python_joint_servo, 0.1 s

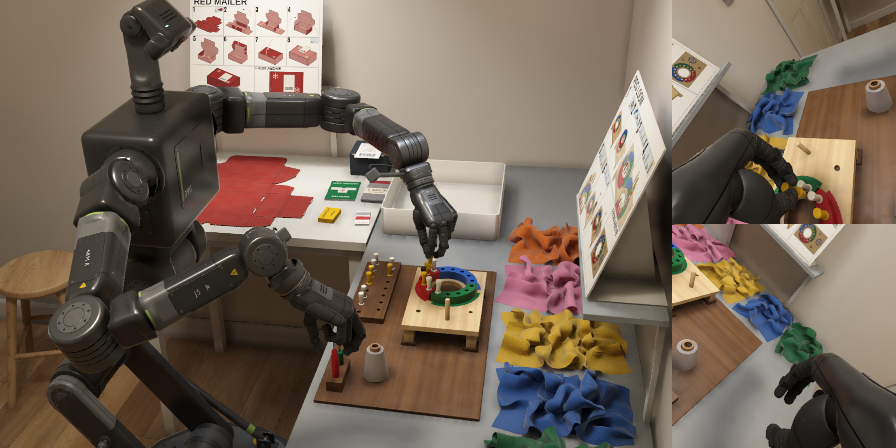R joints 34 67 -22 114 63 -74 22, 457 -351 210, 0 0 -100, 98 18 0, 30, tips 15 24 124, 23 69 126, 6 69 125, -10 40 66, -21 39 59. L joints 82 31 -84 83 79 -53 5, 567 59 175, 1 -1 -100, -67 74 -1, 2, tips 16 -37 123, 23 -52 124, 6 -57 125, -10 -41 58, -21 -39 52. Torso joints 333. Base. Camera 767 -1459 1039, -23 86 -46, 97 23 -5
right.servo_j([0.593, 1.175, -0.390, 1.994, 1.106, -1.300, 0.380])
right.gripper.move(0.030)
right.move_thumb(0.015, 0.024, 0.124)
right.move_index(0.023, 0.069, 0.126)
right.move_middle(0.006, 0.069, 0.125)
right.move_ring(-0.010, 0.040, 0.066)
right.move_little(-0.021, 0.039, 0.059)
left.servo_j([1.431, 0.541, -1.469, 1.451, 1.385, -0.920, 0.082])
left.gripper.move(0.002)
left.move_thumb(0.016, -0.037, 0.123)
left.move_index(0.023, -0.052, 0.124)
left.move_middle(0.006, -0.057, 0.125)
left.move_ring(-0.010, -0.041, 0.058)
left.move_little(-0.021, -0.039, 0.052)
torso.move(0.333)
base.move(0.000, 0.000, 0.000)

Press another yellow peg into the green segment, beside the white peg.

right.servo_j([0.592, 1.176, -0.389, 1.996, 1.107, -1.300, 0.381])
right.gripper.move(0.029)
right.move_little(-0.022, 0.039, 0.059)
left.servo_j([1.406, 0.437, -1.439, 1.245, 1.463, -0.902, -0.107])
left.gripper.move(0.000)
left.move_thumb(0.016, -0.050, 0.119)
left.move_index(0.022, -0.047, 0.123)
left.move_middle(0.006, -0.048, 0.121)
left.move_ring(-0.010, -0.041, 0.057)
left.move_little(-0.021, -0.040, 0.052)
